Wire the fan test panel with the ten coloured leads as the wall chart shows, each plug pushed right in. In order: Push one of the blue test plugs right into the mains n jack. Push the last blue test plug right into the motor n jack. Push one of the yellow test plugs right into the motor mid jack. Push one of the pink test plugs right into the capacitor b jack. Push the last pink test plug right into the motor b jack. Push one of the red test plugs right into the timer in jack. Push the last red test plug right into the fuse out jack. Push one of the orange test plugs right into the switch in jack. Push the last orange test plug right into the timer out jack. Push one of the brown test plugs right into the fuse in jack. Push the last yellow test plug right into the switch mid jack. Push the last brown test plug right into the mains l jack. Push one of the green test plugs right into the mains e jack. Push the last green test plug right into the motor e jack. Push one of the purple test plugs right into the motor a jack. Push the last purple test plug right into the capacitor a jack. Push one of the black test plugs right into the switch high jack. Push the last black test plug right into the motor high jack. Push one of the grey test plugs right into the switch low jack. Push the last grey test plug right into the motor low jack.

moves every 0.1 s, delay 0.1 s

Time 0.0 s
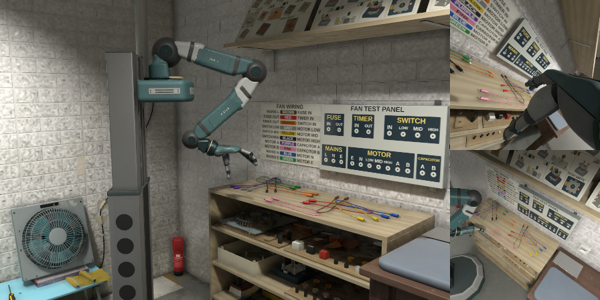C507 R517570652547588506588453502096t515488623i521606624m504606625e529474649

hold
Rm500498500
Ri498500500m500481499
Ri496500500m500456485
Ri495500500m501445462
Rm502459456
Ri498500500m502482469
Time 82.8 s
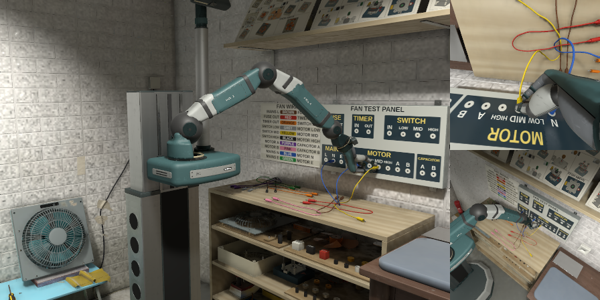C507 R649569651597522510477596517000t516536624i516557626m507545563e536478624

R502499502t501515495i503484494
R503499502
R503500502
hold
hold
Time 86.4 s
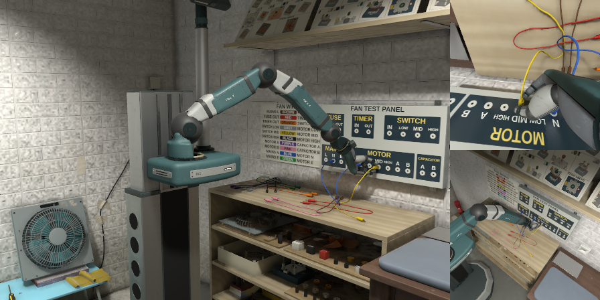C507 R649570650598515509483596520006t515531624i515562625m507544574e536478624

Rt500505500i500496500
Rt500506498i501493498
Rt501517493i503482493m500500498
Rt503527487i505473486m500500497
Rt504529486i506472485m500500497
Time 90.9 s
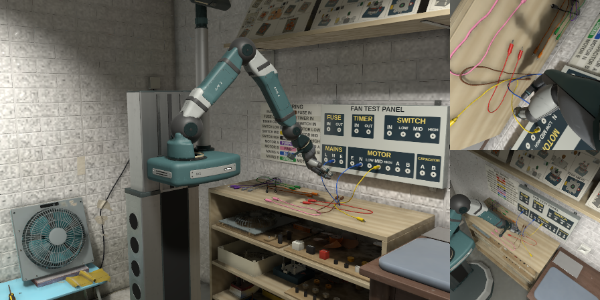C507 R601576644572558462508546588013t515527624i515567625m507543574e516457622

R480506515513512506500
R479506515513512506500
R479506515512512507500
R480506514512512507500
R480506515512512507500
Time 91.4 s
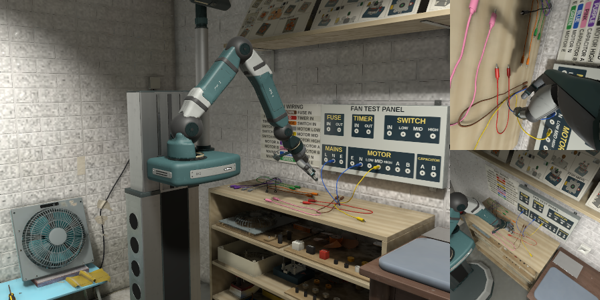C507 R590580652556575464525527593013t515527624i515567625m507543574e514456625

R480506515512513507500
R479506514512513507500
R480506514512512507500
R479506514511512508500
R479506514511513508500
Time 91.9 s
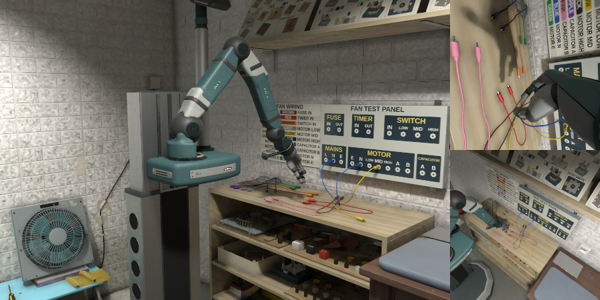C507 R578584659537588471545510589013t515527624i515567625m507543574e511456628

R480507514512513508500
R479507514511513508500
R479507514511512508500
R480507514511512508500
R481508513510513508500
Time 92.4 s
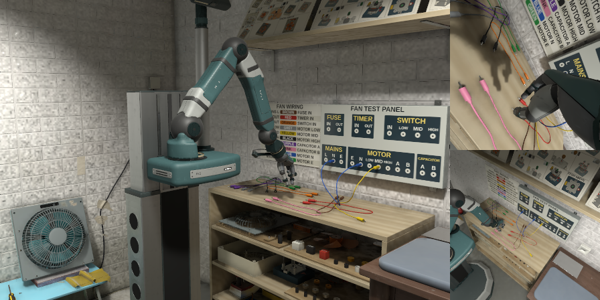C507 R566588667518597484564501577013t515527624i515567625m507543574e510456631

R482509512510513508500
R483511510510513508500
R487515508509512507500
R492517505507511506500
R496516502505509505500
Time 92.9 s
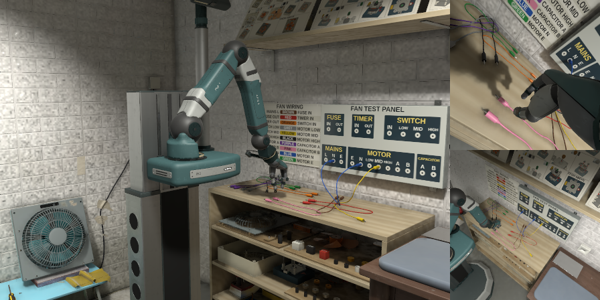C507 R557594674501600500581499559013t515527624i515567625m507543574e511459636

R499512501504507503500
R500507500
hold
R500500500500500500500
hold
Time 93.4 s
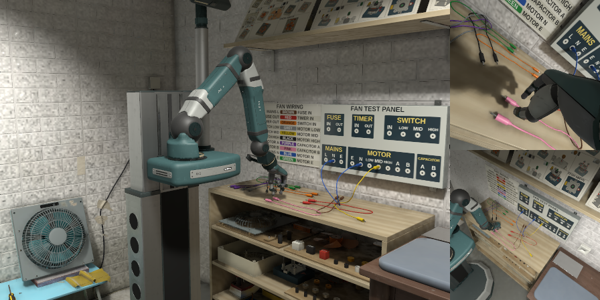C507 R556599674496600507586500550013t515527624i515567625m507543574e515463639

R500501501
R499507505500499500500
R498513510500498500500
R498516509
R499514505500499500500
R500508501
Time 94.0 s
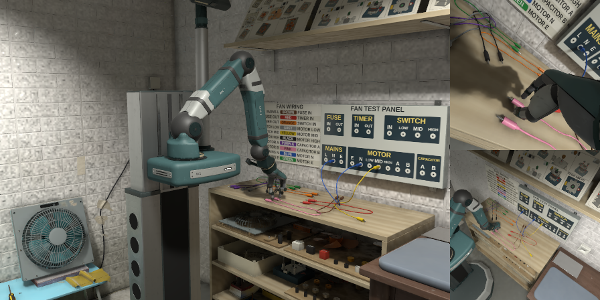C507 R555605678496600507585500552013t515527624i515567625m507543574e517467642

R500503500
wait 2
Rt500505500i500495500
hold
Rt500505500i500494500
Rt500504500i501494500
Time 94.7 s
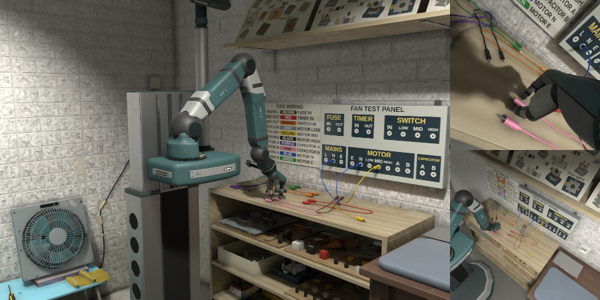C507 R556606678496600507585500553008t515530624i515564626m507543574e518469643

Rt500504500i501494500
Rt500504500i501493500
Rt500504500i501493499
Rt500501499i501495498
Rt500505498i501493497m500500499
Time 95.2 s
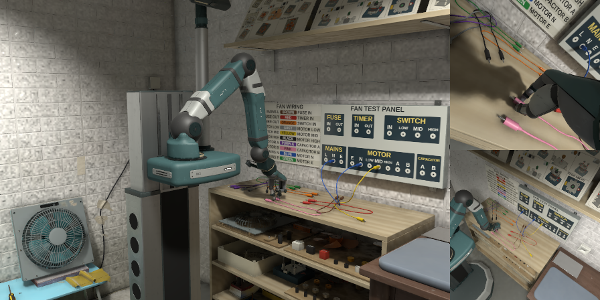C507 R556606678496600507585500553001t515535625i516558627m507544574e518468643

Rt501510496i502490496m500500497
R502500500502504501500t501510497i501491497
R506500501506510503500m500500497
R509500502509515505500m500500497
R509500502510516505500m500500497
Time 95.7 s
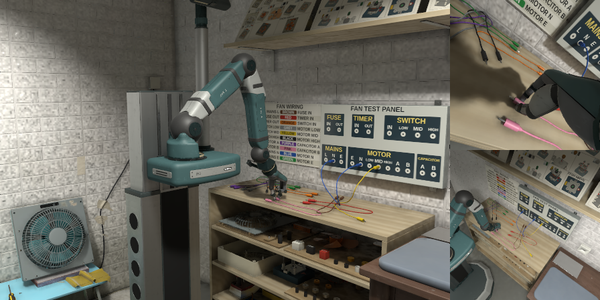C507 R557606678494599511589500547000t516535624i516557625m507544571e519469643

R509500502511515504500
R509500502512515503500m500500497
R509501502512515503500
R508501502512514502500
R508501502513513501500m500500497
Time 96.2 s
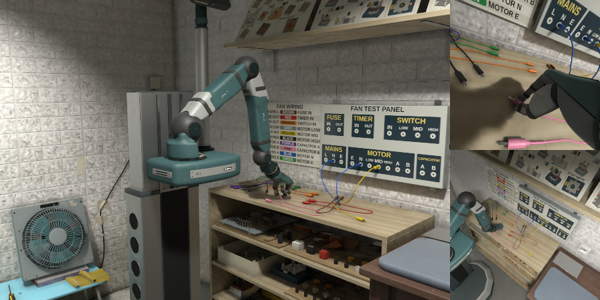C507 R561606680493594534598500519000t516535624i516557625m507544566e522472643

R508502502513513501500
R508502502514512501500
R508502502515512500500m500501498
R507502502515511499500
R507502502515510498500
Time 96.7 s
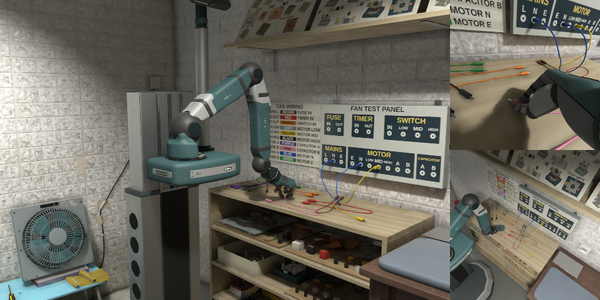C507 R566606683502582557600500495000t516535624i516557625m507544563e526478644

R508503502516509498500
R508503502516509497500
R508504502516508497500
R508504503517507496500
R506503502513505496500t500504499i501496499
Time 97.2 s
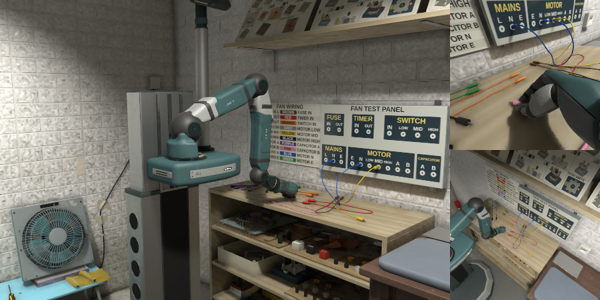C507 R571607685517562577598500479000t516536624i516556625m507545562e531488647

R502502500506502498500t499500500i500501500
Rt500498500i500502500
R500501500t500497500i500502500
hold
hold
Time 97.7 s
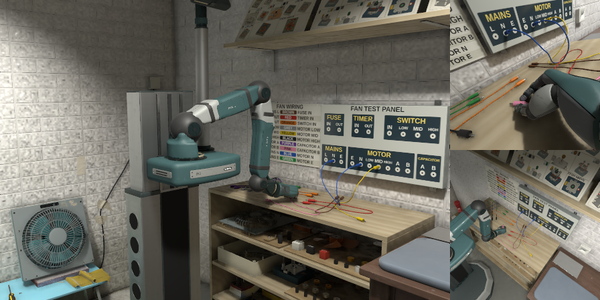C507 R572607685522552583597500474003t516534624i516559626m507545562e533495648

R500500499i499501500
R500500498
R499500498t499504500i500495500m499499512
hold
Rt499504500i501494500
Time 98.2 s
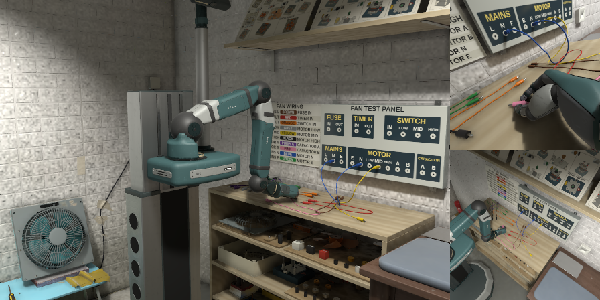C507 R572607685522552583597500474003t516533624i516559626m507544565e533495648

Rt500502499i501496498
Rt499506498i501492497m500500499
Rt500509497i502490496m500500497
Rt500506498i501494498
Ri501495498m500500497
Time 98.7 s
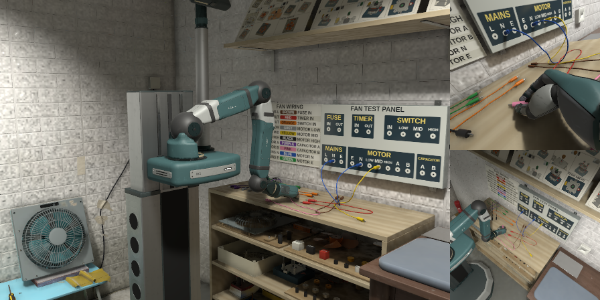C507 R572607685522552583597500474001t516534624i516556626m506544573e533495648

Rt499504499i500496499m500500497
Ri500496499m500500497
Rm500500497
R500498499t500506499i501494498
R500493497500501500500t500506498m500500498
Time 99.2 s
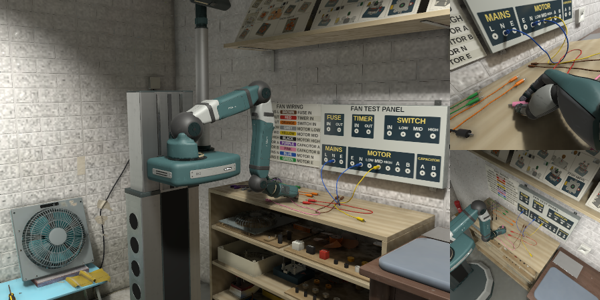C507 R572607685522552583597500474001t516534624i516557626m506544568e533494648

R500487497t500507498i501493498m500500498
R499483498
R499485499
hold
hold
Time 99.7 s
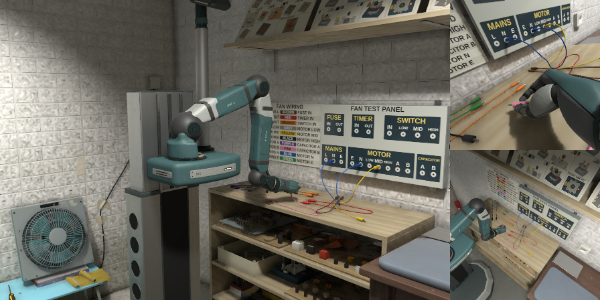C507 R572601684523552583596500474001t516534624i516556626m506544566e531488646

hold
hold
hold
R500500501
hold
hold
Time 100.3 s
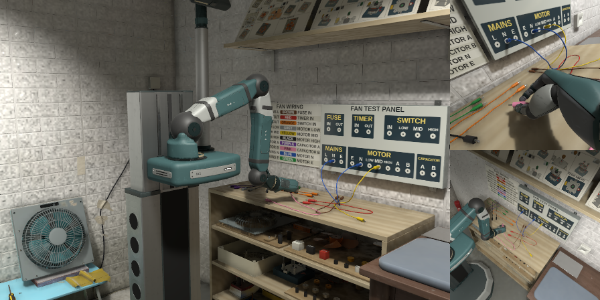C507 R572601684523552583596500474001t516534624i516556626m506544566e531488646

hold
R499496498503502503500t501507498m500500499
R499493496505504507500
R499489494507506510500
R498486493509508511500m500500499
R498485492509509512500
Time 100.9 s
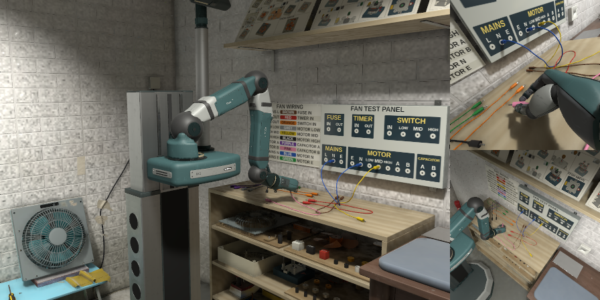C507 R572598683523548585594511469001t516534624i516556626m506544565e530484645

R498486492509509513500
R499486492510510513500
R499487491510510512500
R500489490510510512500
R500490490509511512500
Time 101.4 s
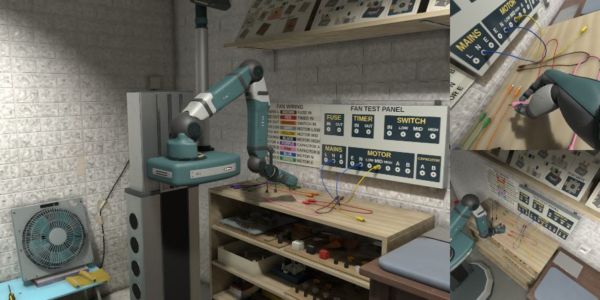C507 R571590679528538588582538458001t516534624i516556626m506544565e525474640

R500490490510511511500
R500490490510511511500
R501491490509511511500
R501491490509512511500
R502492490510512510500
